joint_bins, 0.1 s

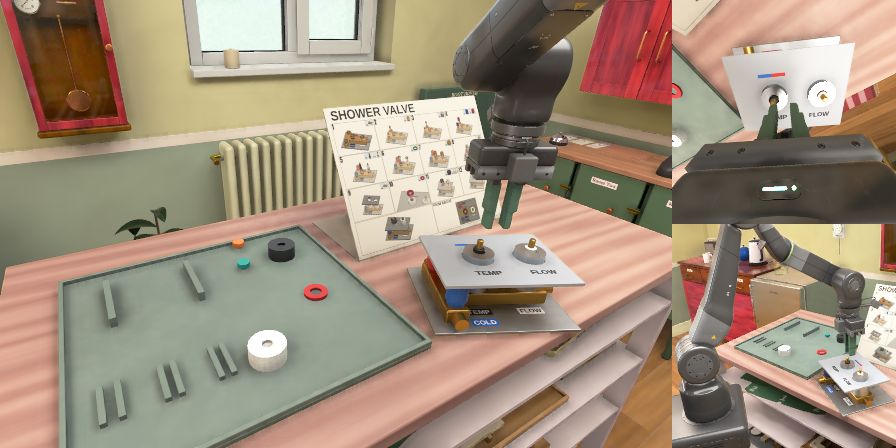R joints -9 33 90 0 57 4, 534 11 150, 0 0 -100, 9 -100 0, 17. Torso joints 491. Base. Camera -36 252 418, 89 1 -45, 3 -100 3

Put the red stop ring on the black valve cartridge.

119 130 128 128 126 137 122 128 128 128 128
